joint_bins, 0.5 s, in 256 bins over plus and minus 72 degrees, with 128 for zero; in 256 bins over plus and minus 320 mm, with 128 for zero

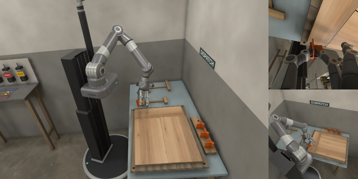R joints -88 59 -58 127 32 62 29, 335 147 176, -20 -35 -92, 62 -77 15, 0, tips 0 -12 175, 30 99 175, 0 9 178, -30 100 174. Torso joints 879. Base. Camera 772 -969 1041, -33 78 -53, 94 34 -9

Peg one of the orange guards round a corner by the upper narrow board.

128 131 132 135 141 131 140 0 128 128 128 128 128 128 128 128 128 128 128 128 128 128 128 128
